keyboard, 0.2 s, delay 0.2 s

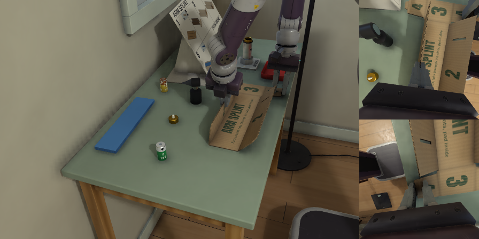R 302 599 985, -8 98 -17, -92 0 39, 21. L 104 552 859, 9 92 38, 91 7 -40, 2. Base. Camera 620, -4 58 81, 100 6 0

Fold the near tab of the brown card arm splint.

R> a2 k2 l5 x3 L> x2
